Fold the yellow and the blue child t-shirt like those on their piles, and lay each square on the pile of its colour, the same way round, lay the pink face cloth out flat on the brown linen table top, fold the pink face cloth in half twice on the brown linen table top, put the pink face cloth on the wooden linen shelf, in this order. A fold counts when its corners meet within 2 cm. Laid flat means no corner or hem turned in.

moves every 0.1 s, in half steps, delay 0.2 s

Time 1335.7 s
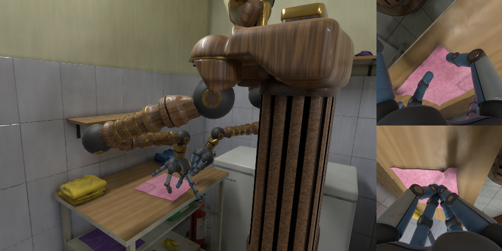C511 R512632572450587498506501400006t500486681i508499683m500511684r492499682e646556601 L485635524487599509446500416050t500534679i646500658m500465679r354500658e419552447

R500496497i493501495r507499495
Rr507499496
Ri493500496m499489494
Rt500505497
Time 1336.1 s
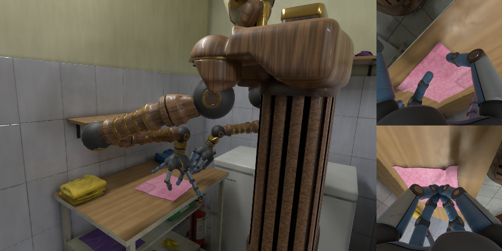C511 R512631572450587498506501400006t500487680i509500680m500513682r492501680e646556602 L485632524487599508446500416050t500534679i646500658m500465679r354500657e419551448

R503504495503500500500i493500496
R507510492504502499500i494501496r506499496
R510514490506502501500
R511518491507502502500
R511520491508504501500i494500496
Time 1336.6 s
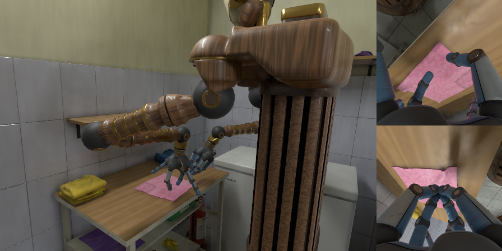C511 R512632572450587500506503400007t500487680i509500680m500513682r491501680e647558600 L485632524487599508446500416050t500534679i646500658m500465679r354500657e419551448

R509520493509504498500m499489494
R508522494509502498500t500504497m499490494
R505524493508502501500e493512495
R503524495508502501500e490506503
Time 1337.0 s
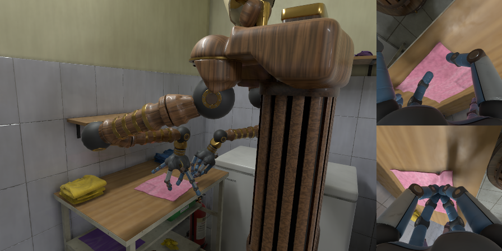C511 R515637571450586506503509400006t500487680i509501680m500513682r491501680e649563596 L485632524487599508446500416050t500534679i646500658m500465679r354500657e419551448

R502522496507502499500r506498497e487506506 L500498497
R500520497e490508503
R500520497r505498497e494508499
R500516497e496508498
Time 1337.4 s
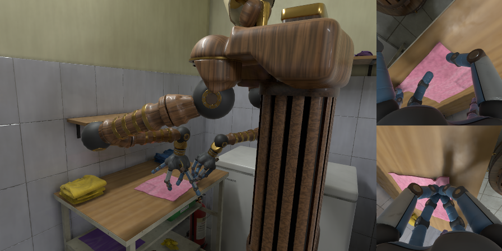C511 R515643570450586511502514401007t500487679i509500679m500513681r491500680e647564596 L485632524487599508446500416050t500534679i646500658m500465679r354500657e419551448

R499512498t500504498i495500497e496506498
R499508498i495499497m500491495e496504501
R500502497t500507496i487499496m500483494r513499496e496502501
R503498495t500511495i483499494m500479492r517499494
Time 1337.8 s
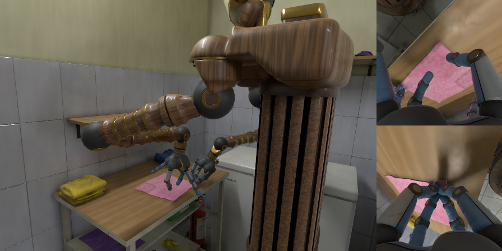C511 R515646571450586511502514401007t500487679i509500679m500513681r491500679e647566595 L485632524487599508446500416050t500534679i646500658m500465679r354500657e419551448

R506498495
R508500494i483501492m500479490r517500491
R509500493t500512494
R511500491t500513494r518501491e501492504
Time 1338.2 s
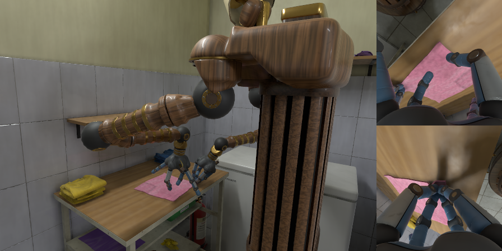C511 R515646570450586511502514401006t500486680i507499682m499511683r492499682e648565595 L485632524487599508446500416050t500534679i646500658m500465679r354500657e419551448

R511502491i483501491e497484512
R509502493t500513493m501479489e494480518
R508500494t500513493i482501491m501478489e492482516
R506500495e494488512
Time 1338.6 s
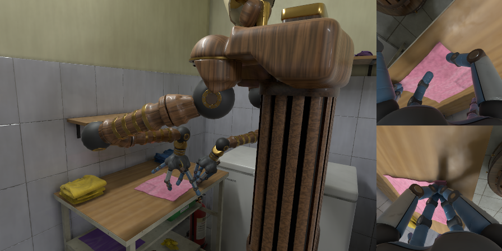C511 R517646569450586511502514401005t500486681i507499682m499511684r492499683e648563596 L485632524487599508446500416050t500534679i646500658m500465679r354500657e419551448

Re495496507
Rr519501490
hold
hold
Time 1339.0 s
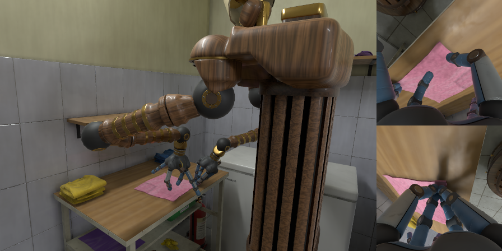C511 R518646568450586511502514401005t500486681i507499682m499511684r492499683e648561598 L485632524487599508446500416050t500534679i646500658m500465679r354500657e419551448

R500492497
R500484497
R499474498
R497466500
R496462501
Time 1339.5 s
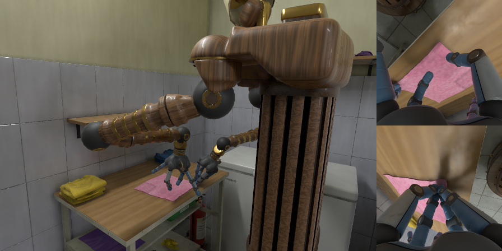C511 R518644568450586511502514401006t500486681i507499683m500511684r492499683e647559599 L485632524487599508446500416050t500534679i646500658m500465679r354500657e419551448

R494460502
R492464503t500511494i489501490m500485489r512501490
R492470503t500507496i494500493m500490492r507501493
R494478502r507500493
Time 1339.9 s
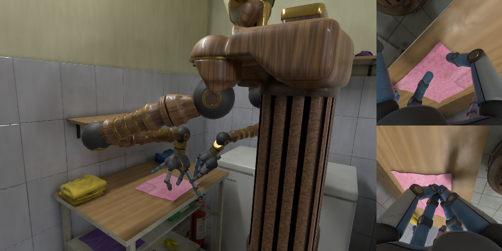C511 R517636569450586511502514401006t500486681i507499683m500511684r492499683e646555602 L485632524487599508446500416050t500534679i646500658m500465679r354500657e419551448

R496484501
R499490498i493499496m499489494r507499496
hold
Rt500505497m500490494
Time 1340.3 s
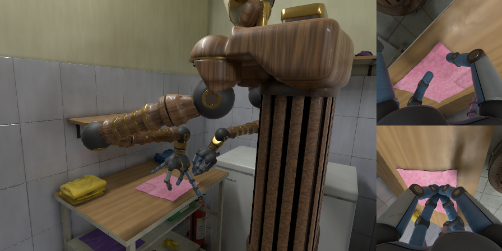C511 R516631570450586511502514401006t500487680i509500680m500513682r491500680e645553604 L485632524487599508446500416050t500534679i646500658m500465679r354500657e419551448

Ri494499496r507500496
B499499500
Ri494500496 B492495500
B480487500
R505498496501500502500r506499496 B468479500
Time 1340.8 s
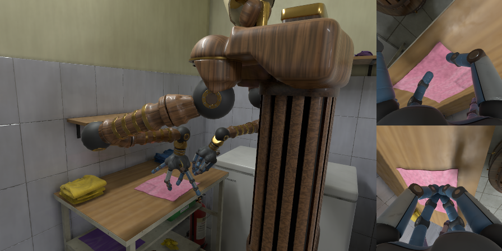C511 R516631570450586511502514401006t500487680i509500680m500513682r491500680e646553604 L485632524487599508446500416050t500534679i646500658m500465679r354500657e420551448

R510496497 B460474500
Rt500504497r506500496 B457472500
Ri494499497m500490495 B459473500
B468479500
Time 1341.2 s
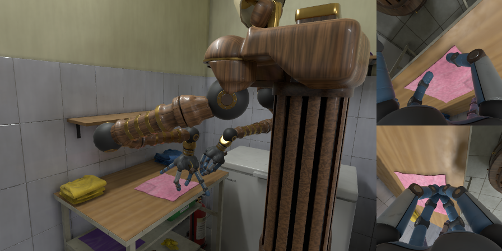C511 R534631569450586512502514401006t500487679i509500679m500513682r491500680e666553602 L503632523487599509446500416050t500534679i646500658m500465679r354500657e440551447

Rm500491495 B481488500
Rr506500497
hold
Ri495499497m501491495r505499497
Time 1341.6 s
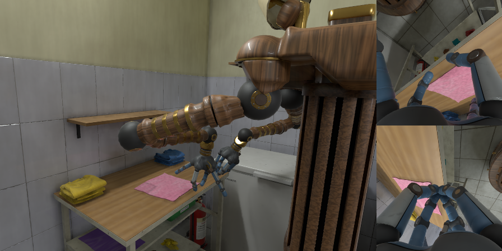C511 R549631569449585511502514401007t500487679i509500680m500513681r491500679e676554602 L518632523486599508447500416050t500534679i646500658m500465679r354500657e451551446

hold
Rt500504498
hold
Ri495498497m500491495
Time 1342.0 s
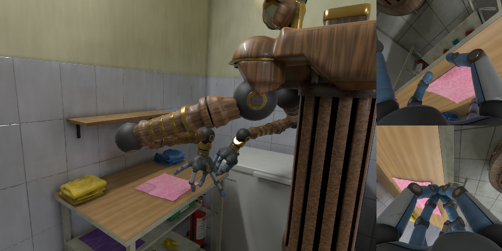C511 R547631569450586511502514401007t500487679i509500679m500513681r491500679e677553602 L516632522487599508446500416050t500534679i646500658m500465679r354500657e450551446

hold
Rm500492495
hold
R497498500t500502498i497499497m500494496r503500497 L499498498500502500500t500496500m500505500
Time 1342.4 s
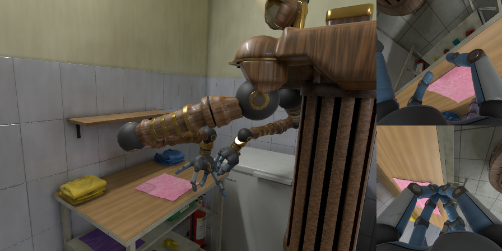C511 R548631569450586511502514401007t500487679i509500679m500513681r491500679e677553602 L517632523487599508446500416050t500534679i646500658m500465679r354500657e451551446

R487494503499498498500t500490500i511499500m500507499r489500500 L488496502500508500500t500496498i499500501m500505498r501500501
R477492506498498497500t500478500i523499500m500527501r477500500 L477494503500512500500t500498500i500500499m500501500r501500500
R468492508496498495500t500471500i535499501m500531499r465500501 L470494504499516498500t500499499i499500500m500502499
R465494507495496497500t500477500m500527500 L467494503499518498500t500496499i498500502m500505498r502500501
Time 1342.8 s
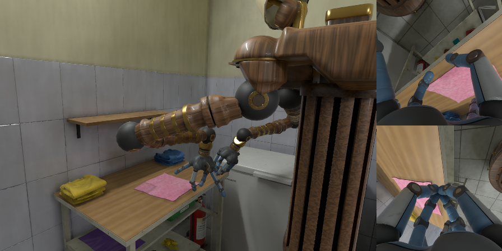C511 R546631569450586510503514401014t500482679i512499678m500515680r488500678e673552605 L515632523487599509443500418042t500531678i646500658m500469678r354500658e449549445

R465492510495496497500i518500500m500514499 L465492505500518500500t500501500i501500499m500499500r498500499
R462492513496498495500t500496500i507501500m500505500r494500500 L464494506498520501500t500498499i499500501m500503499r500500501
R457492511496496495500t500501500i502501500 L461494508497520500500t500501501i500500499m500497502r499500499
R456494512493496495500t500501500i500501500m500499500e446488525 L458494508499522498500t500499500i502500498m500501500r501500501
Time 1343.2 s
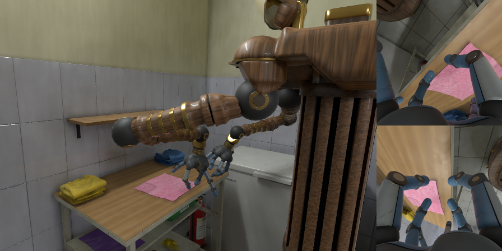C511 R538629572453588506505510401070t500455679i543499679m500545679r456500679e662549611 L508631525489599509432499426040t500530678i645500658m500471677r354500658e447544441

R453492514493496495500t500501500 L455494508500524500500t500497499i503500498m500505498r502500502
R452492513493496495500i499500500 L453494509500524500500t500501501i505500495m500500501r497500497e489466486
R449494513495496494500t500501500r501500500 L452494510499526498500t500499500i504500496m500501500r497500497
R447496514495496494500 L450494511497526500500t500502501i503500497m500497502r497500497
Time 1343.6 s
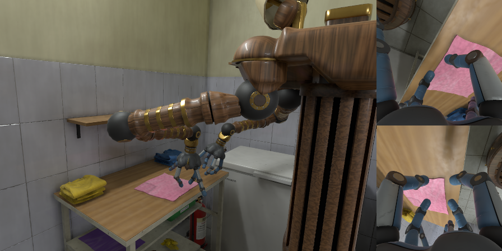C511 R528628575457590500509505400069t500456679i544500679m500544679r456500679e650545617 L498630527491599510420498440036t500528678i642500661m500473677r357500660e444537438

R447494514493494495500t500501500i499500500m500499500 L449496513497526500500i502500498r496500496
R447494517493494495500m500499499 L449496513500528500500
R446496515493496495500 L449496513500528500500
R444496513493496495500 L446496512497528500500
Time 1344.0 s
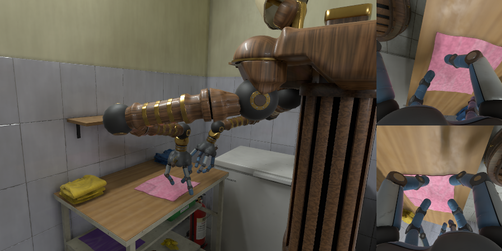C511 R516628578461592494513499401067t500457679i543500679m500544679r457500679e636541621 L487629530493599509409498458040t500530678i645500658m500471679r357500660e443532435

R446496515493494495500 L444498513497528500500
R446498515492494493500 L446498515500528500500e497482500
R446498515495496494500 L447498514500528500500
R446498515495496494500 L447498514497528500500
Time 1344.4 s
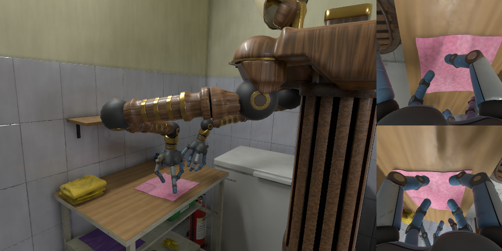C511 R504628582466593488516493402066t500457679i543500679m500543679r457500679e622539622 L475629534496600508402498479040t500530679i646500657m500470679r357500660e442527435

R444498513493496495500 L447498514497526500500
R446502512495498497500 L448498515500526500500
R449504513496498495500 L450502514500526500500
R452506513496496495500 L450506514498526501500e504500518
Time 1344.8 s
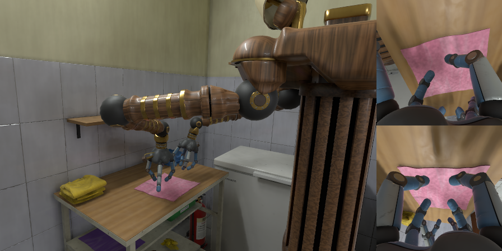C511 R491628585472594482519487403066t500457679i543500679m500543678r457500679e609539622 L463629537498600507400498500040t500530679i646500657m500470679r357500660e442526436

R452508513496496498500 L453510514498526501500e505502522
R453508512496498498500 L454512516498524501500e506506523
R455510510498498497500 L456512515500522500500
R457508511498496497500e441504483 L457512514500522500500
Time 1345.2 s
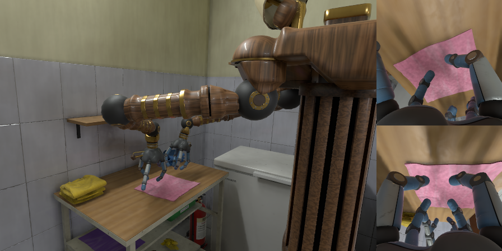C511 R480630588475594477521482404066t500457679i543500679m500543678r457500679e597541619 L452631541500600506402499521040t500530679i646500657m500470679r357500660e442526439

R461510508498496497500 L460514511498520501500
R462510510498498497500 L463512511498518501500
R465510507498498497500 L466512512500518500500
R469506506498498497500 L469512512500516500500
